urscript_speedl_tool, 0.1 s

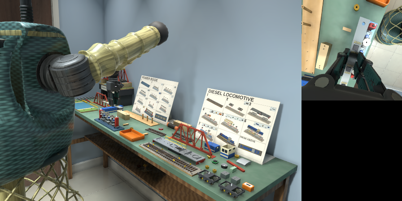R -239 387 1573, 1 100 -1, -78 0 -62, 23. Base. Camera 529, 1 22 97, 100 -3 0

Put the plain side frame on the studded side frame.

speedl(in_tool([0.004, -0.001, 0.058, 0.00, 0.00, 0.00]), a=5)
rq_move(225)
set_base([0.000, 0.000, 0.00])
